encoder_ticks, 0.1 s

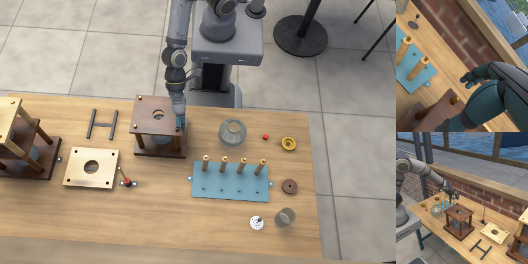R joints 60 22 40 120 29 12 -59, 482 -113 247, 1 1 -100, 99 10 1, 74, tips 13 -4 105, 18 83 105, 3 82 106. Torso joints 578. Base. Camera 1012 -47 1206, -45 0 -90, -6 100 3
2730,2297,2499,3413,2380,2185,1377,74,13,-4,105,18,83,105,3,82,106,578,0,0,2048

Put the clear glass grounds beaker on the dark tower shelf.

2558,2341,2431,3403,2353,2109,1452,74,13,-4,105,18,82,105,3,82,106,578,0,0,2048
